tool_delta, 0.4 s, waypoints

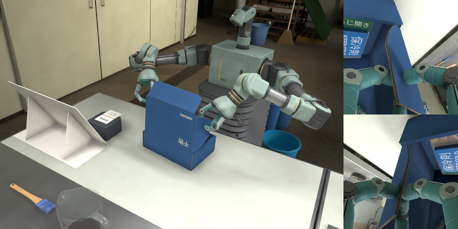R -82 605 1169, 2 74 -67, 100 -7 -4, 0, tips 0 -11 133, 6 4 132, -5 5 132. L 148 606 982, -66 75 -11, 24 7 -97, 1, tips 0 10 133, 5 -5 132, -6 -5 132. Base. Camera 803, 2 49 87, 100 -4 0

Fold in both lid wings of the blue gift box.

R511537510516492545499t500511493i488493489m512491490 L511462509486491455499t500489493i489508490m510508491 B500500500
